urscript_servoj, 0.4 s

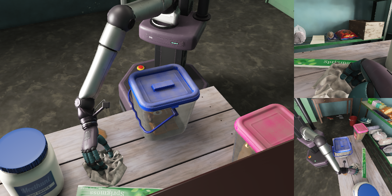R joints 9 79 -7 63 106 50 -92, 735 29 20, 11 65 -76, 97 10 23, 49, tips 17 18 124, 21 81 125, 4 82 125, -13 82 121, -27 84 109. Torso joints 382. Camera 1250 392 935, -67 -27 -69, -38 92 1
servoj([0.1585, 1.3745, -0.1279, 1.1063, 1.8451, 0.8789, -1.5972])
rq_move(125)
set_thumb([0.017, 0.018, 0.124])
set_index([0.021, 0.081, 0.125])
set_middle([0.004, 0.082, 0.125])
set_ring([-0.013, 0.082, 0.121])
set_little([-0.027, 0.084, 0.109])
set_torso([0.382])

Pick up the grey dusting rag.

servoj([0.1679, 1.3895, -0.1195, 1.0980, 1.8527, 0.9046, -1.6541])
rq_move(155)
set_thumb([0.016, 0.030, 0.123])
set_index([0.021, 0.075, 0.125])
set_middle([0.004, 0.078, 0.125])
set_ring([-0.013, 0.076, 0.121])
set_little([-0.028, 0.078, 0.110])
